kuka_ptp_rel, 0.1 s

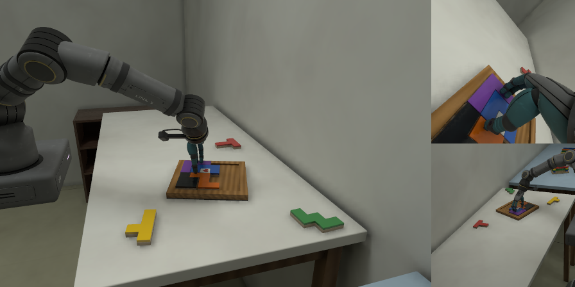R joints 50 56 45 81 2 50 -93, 545 -66 818, 6 -1 -100, 35 94 1, 55, tips 13 5 105, 18 73 105, 4 73 106. Torso joints 490. Base. Camera 361 -859 1188, 27 90 -35, 96 -29 0

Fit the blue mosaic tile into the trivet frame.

PTP_REL {A1 0.12, A2 -0.50, A3 0.18, A4 0.06, A5 0.13, A6 0.36, A7 0.21}
GRIP(63.1)
SET_thumb({thumb_x 0.0, thumb_y -1.4, thumb_z 0.0})
SET_index({index_x 0.0, index_y 1.0, index_z 0.0})
